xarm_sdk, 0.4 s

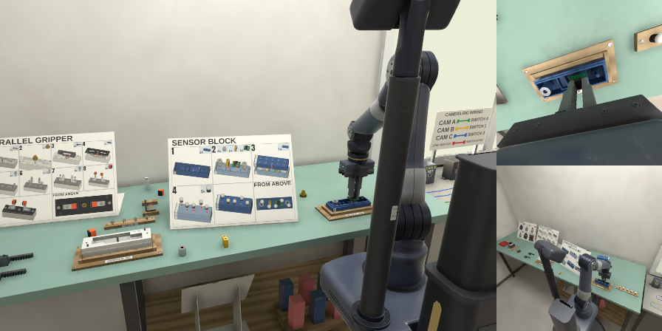R 376 -62 66, -1 0 -100, 2 -100 0, 13. Base. Camera -606 602 586, 90 -26 -35, -27 -96 -1
arm.set_servo_cartesian([376.0, -62.2, 65.9, -179.8, 0.5, 1.0])
arm.set_gripper_position(99)
base.move(0.0, 0.0, 0.0)

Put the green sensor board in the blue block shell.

arm.set_servo_cartesian([375.4, -62.5, 55.0, -179.8, 0.4, 1.0])
arm.set_gripper_position(3)
base.move(0.0, -0.1, 0.0)
